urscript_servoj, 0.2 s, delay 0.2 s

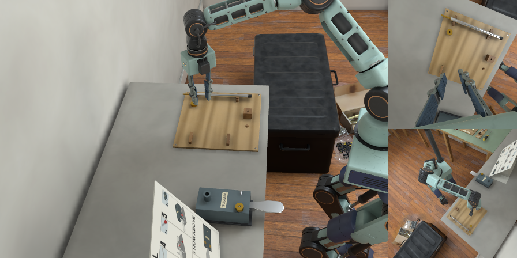R joints 27 47 58 76 141 -78 71, 602 57 991, 1 0 -100, -66 -75 -1, 36. Torso joints 309. Base. Camera 113 1065 1957, 33 -63 -71, -92 -39 -9
servoj([0.4761, 0.8173, 1.0154, 1.3241, 2.4547, -1.3544, 1.2413])
rq_move(189)
set_torso([0.309])
set_base([0.000, 0.000, 0.0000])

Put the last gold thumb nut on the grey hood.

servoj([0.4776, 0.9859, 0.9715, 1.0782, 2.3701, -1.3987, 0.9368])
